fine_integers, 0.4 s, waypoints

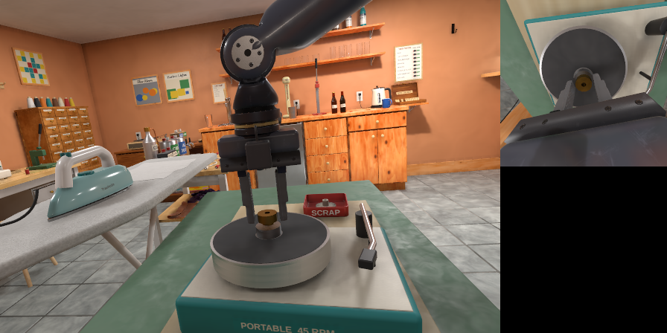R 552 258 145, 0 -1 -100, -90 -44 0, 37. Base. Camera 350 627 303, 50 -84 -20, -86 -49 -12
55211,25770,14514,26558,-16603,125,3730,0,0,0

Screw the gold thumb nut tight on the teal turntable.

55193,25728,14505,30215,-8269,132,1830,14,4,-1
